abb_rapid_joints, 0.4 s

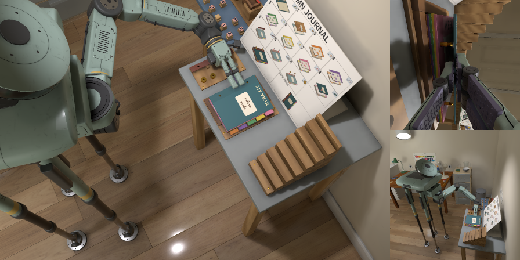R joints -83 94 120 93 -6 66 29, 678 111 828, 25 -95 -16, 4 -16 99, 2. Torso joints 621. Base. Camera 425 -567 2198, 5 37 -93, 98 -22 -3
MoveAbsJ [-82.9,93.8,119.7,92.7,-5.9,65.6,28.6], vmax, fine, tool0;
g_MoveTo 2.2;
Set_torso [621.0];
Set_base [0.0,0.0,0.0];

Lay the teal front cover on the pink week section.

MoveAbsJ [-82.7,94.2,120.0,92.9,-5.2,64.8,28.7], vmax, fine, tool0;
g_MoveTo 0.0;
Set_base [0.1,0.0,0.0];
